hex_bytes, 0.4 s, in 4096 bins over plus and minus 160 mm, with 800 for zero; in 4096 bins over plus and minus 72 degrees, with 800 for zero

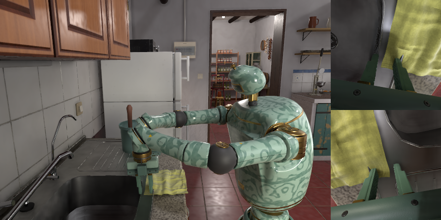R -78 462 973, 4 100 -1, -100 4 2, 31. L -80 463 809, 6 100 -1, 100 -6 -1, 29. Camera 475, 0 20 98, 100 2 0

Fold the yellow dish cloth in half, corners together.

8027ED7EB8027F97FFFFF8038127F67FE80280FFFF
